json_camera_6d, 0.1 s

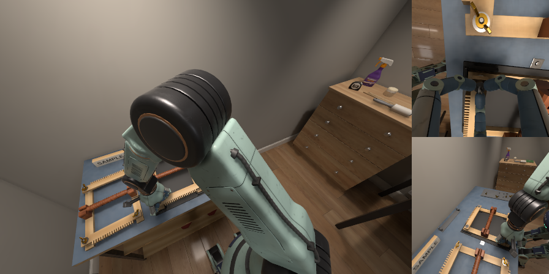R -208 286 641, 0 67 75, -2 -74 67, 16, tips 0 -17 132, 13 7 132, -14 7 133. Base. Camera 710, 0 -67 -74
{"arm": {"position": [-0.208, 0.286, 0.641], "rotation": [-1.000, 0.019, -0.015, -0.024, -0.745, 0.667], "gripper": 0.016, "thumb": [0.000, -0.017, 0.132], "index": [0.013, 0.007, 0.132], "middle": [-0.014, 0.007, 0.133]}, "base": [0.000, 0.000, 0.000]}

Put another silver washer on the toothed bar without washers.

{"arm": {"position": [-0.208, 0.287, 0.642], "rotation": [-1.000, 0.019, -0.015, -0.024, -0.745, 0.667], "gripper": 0.018, "thumb": [0.000, -0.019, 0.132], "index": [0.015, 0.008, 0.132], "middle": [-0.016, 0.008, 0.133]}, "base": [0.000, 0.000, 0.000]}
